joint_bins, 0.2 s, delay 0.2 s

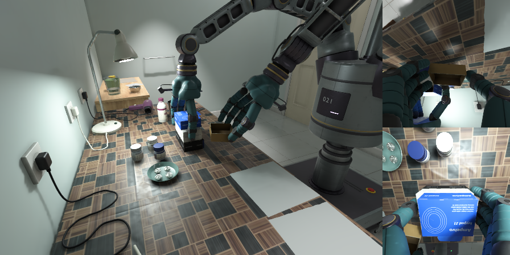R joints -15 76 -29 48 9 57 94, 930 -111 88, 7 0 -100, -3 -100 0, 143, tips 0 -90 232, 37 81 234, 0 81 234, -37 81 234. L joints 11 49 17 113 -131 19 8, 784 45 122, 51 -24 -82, 38 92 -3, 107, tips 0 71 232, 37 -59 235, 0 -64 235, -37 -58 234. Torso joints 111. Camera 1160 661 453, -28 -86 -42, -94 33 -4

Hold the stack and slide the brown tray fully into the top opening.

128 128 128 128 128 128 128 162 128 128 128 128 128 128 128 128 128 128 128 128 110 135 131 124 149 147 137 116 128 128 128 128 128 128 128 128 128 128 128 128 128
